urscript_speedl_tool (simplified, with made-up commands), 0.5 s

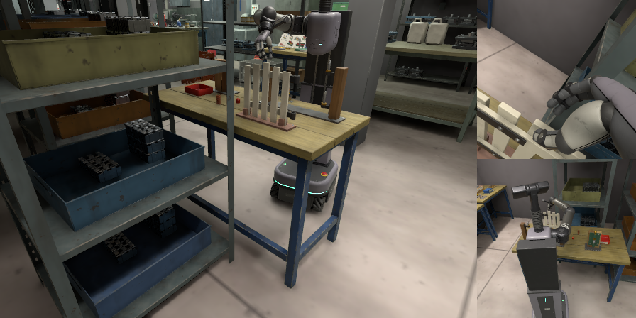R 124 181 1297, 29 92 -27, -68 0 -73, 30, tips 12 18 105, 20 60 105, 5 60 105, -8 34 56. Base. Camera 1273, 0 46 89, 100 -1 0

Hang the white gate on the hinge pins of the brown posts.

speedl(in_tool([-0.022, 0.002, 0.055, 0.00, 0.00, 0.00]), a=5)
rq_move(161)
set_thumb([0.000, 0.000, 0.000])
set_index([0.000, 0.000, 0.000])
set_middle([0.000, 0.000, 0.000])
set_ring([0.000, 0.000, 0.000])
set_base([0.000, 0.000, 0.000])
